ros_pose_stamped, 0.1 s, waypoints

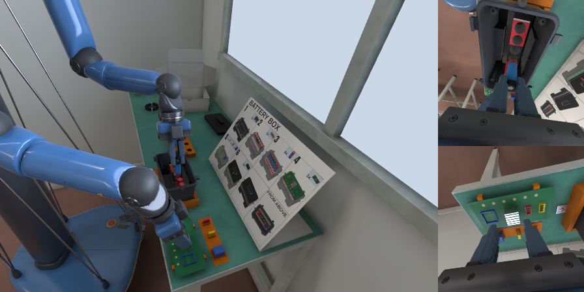R 480 -273 68, 35 11 -93, -31 95 0, 44. L 453 -58 140, 12 -37 -92, 95 31 0, 17. Base. Camera 505 -624 621, 10 80 -60, 99 -6 8
right_pose: {position: {x: 0.4797, y: -0.2728, z: 0.0685}, orientation: {x: -0.152, y: 0.970, z: 0.029, w: 0.187}}
right_gripper: {position: 0.0437}
left_pose: {position: {x: 0.4527, y: -0.0581, z: 0.1396}, orientation: {x: 0.577, y: 0.793, z: -0.116, w: 0.160}}
left_gripper: {position: 0.0166}
base: {forward: 0.0000, left: 0.0000, turn_left: 0.000}

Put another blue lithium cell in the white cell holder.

right_pose: {position: {x: 0.4795, y: -0.2724, z: 0.0682}, orientation: {x: -0.145, y: 0.971, z: 0.029, w: 0.187}}
left_pose: {position: {x: 0.4529, y: -0.0583, z: 0.1250}, orientation: {x: 0.572, y: 0.795, z: -0.116, w: 0.162}}
left_gripper: {position: 0.0095}
